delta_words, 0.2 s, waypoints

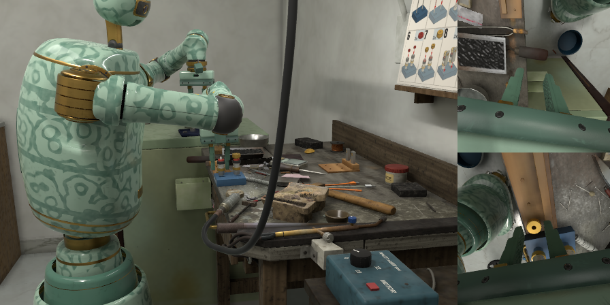R -35 338 1335, 1 100 0, 99 0 14, 32. L -108 180 1526, -1 100 0, -100 -1 10, 32. Base. Camera 376, -1 22 98, 100 2 0

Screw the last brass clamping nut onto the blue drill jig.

R down 8 near 1 tipaway 1 L right 0 B500500500
